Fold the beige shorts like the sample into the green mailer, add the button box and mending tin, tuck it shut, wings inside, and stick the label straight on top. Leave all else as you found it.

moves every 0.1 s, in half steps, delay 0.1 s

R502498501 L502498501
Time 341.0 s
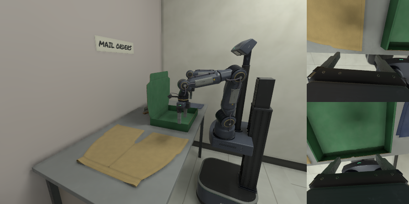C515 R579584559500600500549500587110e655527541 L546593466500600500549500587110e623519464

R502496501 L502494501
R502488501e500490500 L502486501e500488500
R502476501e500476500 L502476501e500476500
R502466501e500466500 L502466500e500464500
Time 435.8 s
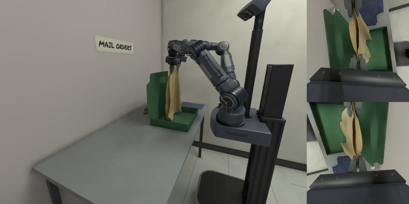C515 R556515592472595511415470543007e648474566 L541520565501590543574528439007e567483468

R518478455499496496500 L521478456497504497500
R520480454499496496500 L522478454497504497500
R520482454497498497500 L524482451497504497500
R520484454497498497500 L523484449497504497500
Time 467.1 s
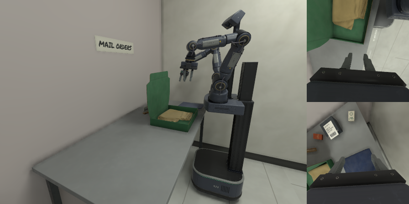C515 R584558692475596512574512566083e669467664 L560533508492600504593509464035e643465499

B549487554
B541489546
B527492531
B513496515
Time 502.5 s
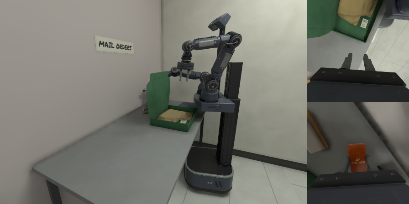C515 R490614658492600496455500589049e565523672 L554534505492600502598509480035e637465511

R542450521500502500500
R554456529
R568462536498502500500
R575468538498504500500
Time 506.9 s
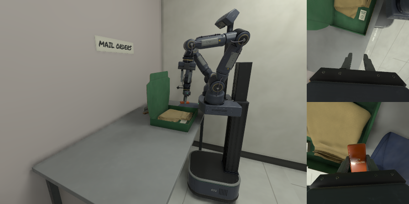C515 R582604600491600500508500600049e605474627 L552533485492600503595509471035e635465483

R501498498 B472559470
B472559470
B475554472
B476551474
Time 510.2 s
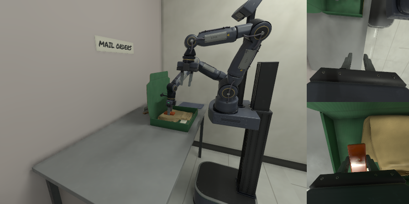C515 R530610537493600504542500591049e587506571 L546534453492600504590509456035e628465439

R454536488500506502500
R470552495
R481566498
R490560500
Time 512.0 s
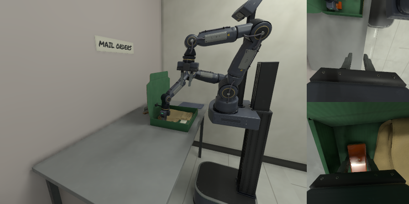C515 R521630536492600504544500590049e581526564 L546534453492600504590509456035e628465439

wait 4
R502498500500500500514
hold
hold
hold
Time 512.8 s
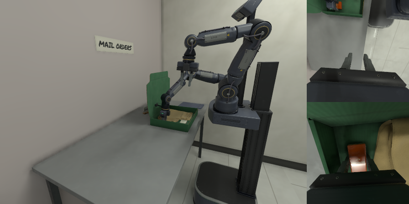C515 R521630536493600504544500590059e581526564 L546534453492600504590509456035e628465439

hold
hold
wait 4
R505466503
R507436503499498502500
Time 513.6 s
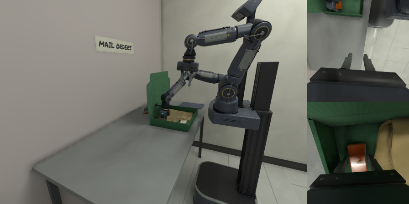C515 R521627536493600504544500590063e581523565 L546534453492600504590509456035e628465439

R509424502499496502500
R509426504500496500500
R509424502
R509432502500496498500
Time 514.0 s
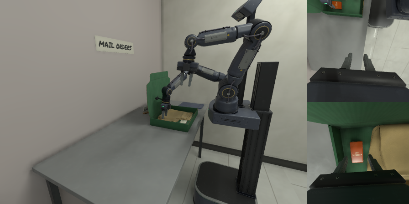C515 R522611536491600503542501591063e585511568 L546534453492600504590509456035e628465439

R506460501
R502486501500500500500
hold
hold
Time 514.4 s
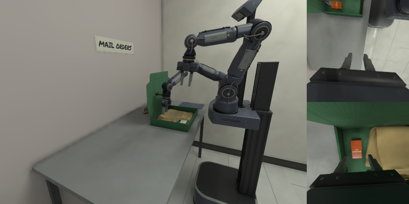C515 R522606536492600503541500591063e586508568 L546534453492600504590509456035e628465439

R515482511500492500472 L493496514
R528464522500484500500 L480494529500500498500
R537446536500478500500 L469494542497500497500
R545434545500472500500e540446558 L462494550497500495500
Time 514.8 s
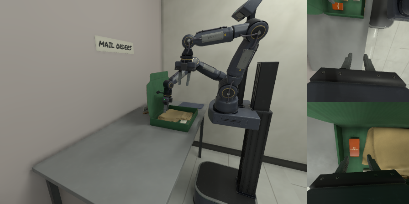C515 R527599541491600502531500595042e591501574 L541533458494600503590507456035e622464441

R546430549500470500500 L461492552
R545432551500468500500 L463492552497500497500
R545432553502468500500 L464494549497502497500
R544434556501470498500 L464494547497502497500
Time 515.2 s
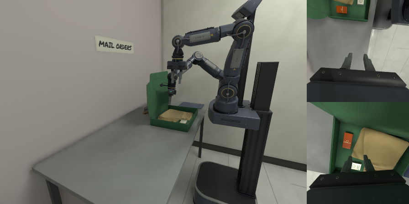C515 R537584551490600501508500600035e602489587 L533532469497600501590503456035e609463445

R540436558500470498500 L468494547499500496500
R538438559500470498500 L472496546499500496500
R539436561501468498500 L473496543
R535438564503468495500 L475496541
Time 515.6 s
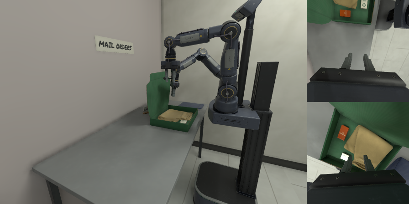C515 R545571564491600499485500599035e615482597 L525531479500600500590500456035e598463451

R534440566503468495500 L478494538
R532442568501470496500 L480496536
R531442571501470496500 L481496535
R529442571503468495500e544494529 L481496535
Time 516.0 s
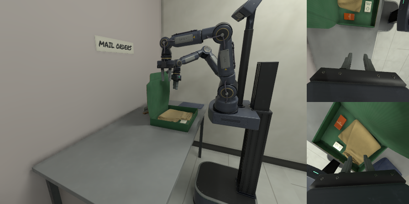C515 R552558579495600498462499592035e627478603 L520530488500600500590500455035e591464455

R527444572503468495500 L481496535
R526446574501470496500 L480498536
R525448572501470498500 L478498538
R524448575503468497500 L477498540
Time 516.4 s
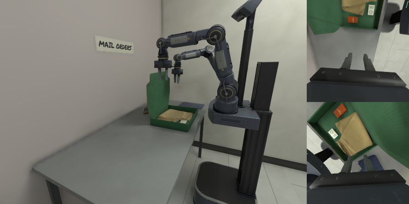C515 R557546596498600499441499581035e636477608 L515530496500600500590500455035e585466460

R519450574503468495500 L475498541
R515452574501470498500 L470498546
R509452582501470498500 L463498554
R503452592502470500500 L461498561
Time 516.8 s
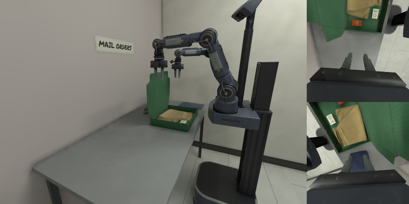C515 R560535613500600500423500564035e639477611 L508530506500600500590500456035e577469468

R485462586500470500500 L455500564
R467474571498472500500 L451500563502500500500
R446494552495480503500 L447504555506500499500
R433508540491488506500 L446508552511500495500
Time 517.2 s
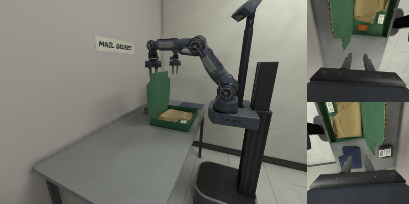C515 R553529629499600497412500548035e629484614 L497530520501600502590500455035e565478480

R439514531491492506500 L456510539511500495500
R457514520495496503500 L471510525508500498500
R479508509499498502500 L488502511
L500498502502500500500
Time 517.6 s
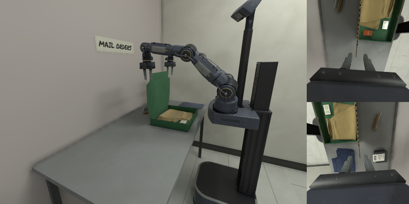C515 R543532634497600492410501544035e617493614 L489532527504600507590500456035e557487487

hold
hold
hold
hold
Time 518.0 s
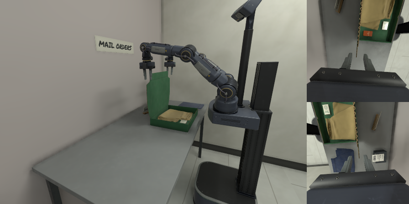C515 R543532634496600492410500544035e617493614 L490532527504600508590500455035e557487487

hold
R501500496
hold
hold
R504498499
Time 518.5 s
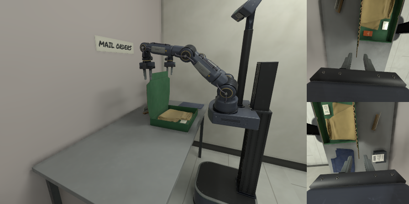C515 R543532634496600492410500544035e617493614 L490532527504600508590500455035e557487487

hold
R504504499 L501506498
R501514498 L501514498
R502524500 L501524498
R502534500 L501534498
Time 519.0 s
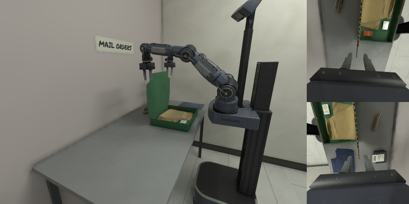C515 R543534634496600492410500544035e618493614 L489534527504600508590500455035e557487487

R502538500 L500540498
R502540500e506514519 L500542498
R502536500 L500536498
R500526498 L502526500
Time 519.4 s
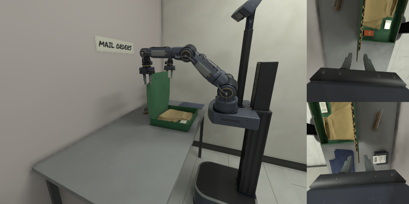C515 R542542634496600492410500544035e620495618 L489542526504600508590500455035e556487485

R501514498 L502516500
hold
hold
R502498500
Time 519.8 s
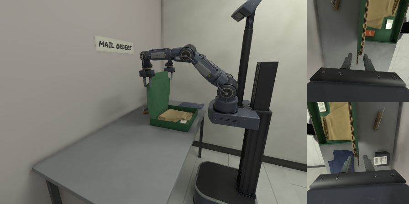C515 R542546634496600492410500544035e621496619 L489547526504600508590500455035e556487485

hold
R502500500500500500495 L501498498500500502495
hold
hold
L504500499500500500495
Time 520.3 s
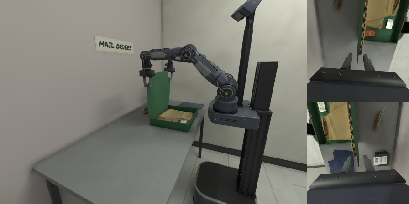C515 R542546634496600492410500544035e620496619 L489546526503600508590501455030e556486484

R503498497500500500495
R503498497500500500495 L502498500500500500495
R502498500500500500495
R502498500500500500495 L502498500500500500495
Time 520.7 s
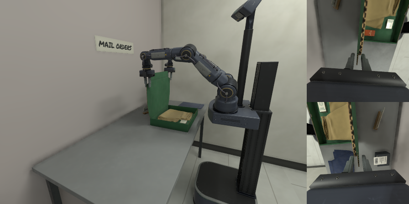C515 R542546634496600492410500544025e620496619 L489546526503600508590501456020e556486484

R501498498500500500495
R503498497500500502495 L504498499500500500495
R504498499500500502495
R502498500500500500495 L501498498500500500497
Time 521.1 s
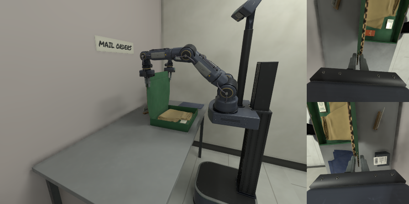C515 R542546634496600492410500544013e621495619 L489546527504600508590500456009e556486484

R501500498500500500496 L501500498
R501500498500500500497 L501500498500500500497
hold
R502498500500500500497
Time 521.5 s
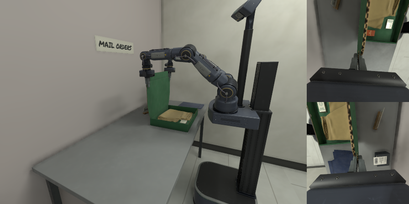C515 R542546634496600492410500544004e621496619 L489547526504600508590500455003e556487484

L502498500500500500505
hold
hold
hold
R503498497500500500505
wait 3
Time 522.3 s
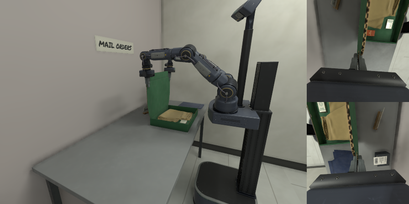C515 R542546634496600492410500545003e621496619 L489547527504600508590500455003e556487485

hold
R503498497500506500500 L505498497500492500500
R505498497500514500500 L507498496500484500500
R507498494500522500500 L509498496500478500500
R509498494500526500500 L511498495500472500500
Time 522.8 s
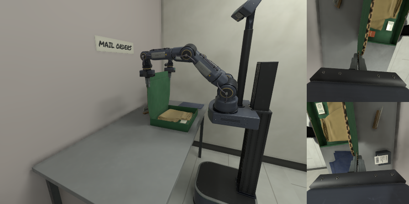C515 R543546634495600492414500551003e621495619 L489547526503600508593500463003e557486484

R509498494500528500500 L512498497500470500500
R508498492500530500500 L512498497500470500500
R508498492500530500500 L512498497500470500500
R508498492500532500500 L512498497500470500500
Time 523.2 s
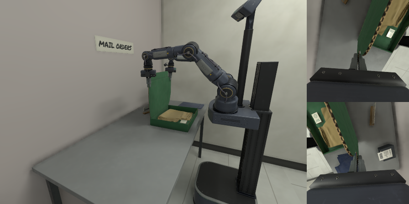C515 R544546633494600494426500567003e624492619 L491547526501600509599500483003e559483483

R508498490500532498500 L512498499500470500500
R508498490500530498505 L512496499500470500500
R506498488500530500500 L513496501500468500500
R507498488500530500500 L513498501500470500500
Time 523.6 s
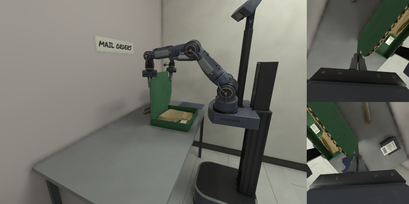C515 R546546631492600495446500584003e627489618 L493546525499600509600501509003e563479482

R506498488500532500500 L513498503500470500500
R506498488500530498500 L511496504500470500500
R504498491500522498500 L509496504500476500500
R503498493500516500500 L507496503502484500500
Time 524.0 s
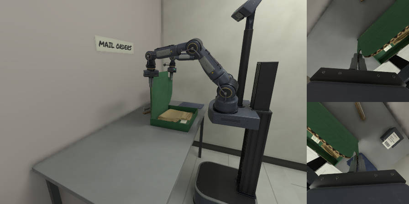C515 R546546630492600497464500593003e629486616 L495547526497600508596501529003e565478482

L507498503502492500500
R501498496500504500500
hold
hold
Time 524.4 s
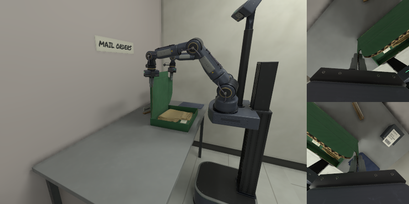C515 R546546629492600498468500595003e629486616 L495547526497600508595500532003e566477482

R503498493500506500500 L505496503500494500500
R502498491498512500500 L505496505500486500500
R502498489498518500500 L508496506500480500500
R501498487498524500500 L510496506500476500500
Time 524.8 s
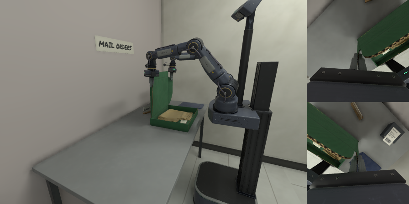C515 R547546629491600498474500597003e629486616 L496546526496600508592500539003e566477483

R501498485500526500500 L510496506502474500500
R501498485500526500505 L510496508502474500500
R501498487500526500500 L510496508500476500500
R501498487498526500500 L510496508500474500500
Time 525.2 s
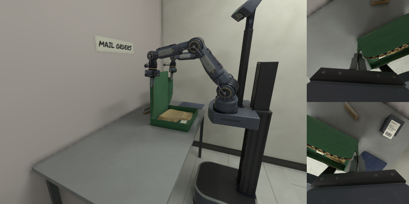C515 R547546627491600500496500600003e630483613 L497546527495600507582500558003e568475484

R501498487498524500500 L510496508500474500500
R499498486500526500500e495502497 L510498508500474500500
R499498486500526500500 L510498508500474500500
R499498486500524500500 L510496508500474500500
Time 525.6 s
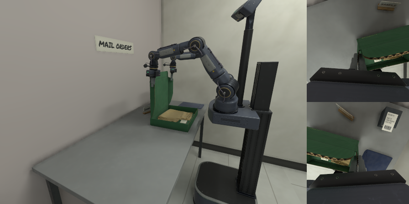C515 R547546625491600502516500599003e630483612 L498546528493600506569500573003e570475485

R499498488498524500500 L511496510500474500500
R499498488498524500500 L509496510500476498500
R497498486500524500500 L509498510501476498500
R497498486500526500500 L508498508502474500500
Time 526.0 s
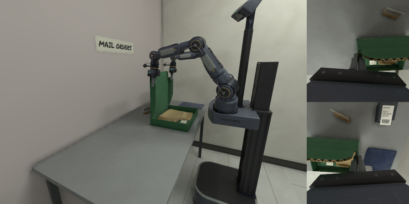C515 R546546624492600503535500594003e629482611 L499546529492600505553500585003e571474487

R497498486500526500500 L509496510500474500500
R497498488500524500500 L509496510500476498500
R497498488500518502500 L508496508501482498500
R498498490500512502500 L508496506501486498500
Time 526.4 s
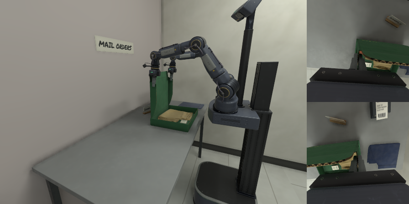C515 R546546622493600505551500586003e628481609 L500546531491600503537500593003e572474489

R500498492498506500500
hold
hold
R508500490501498504500 L513498501502500501500
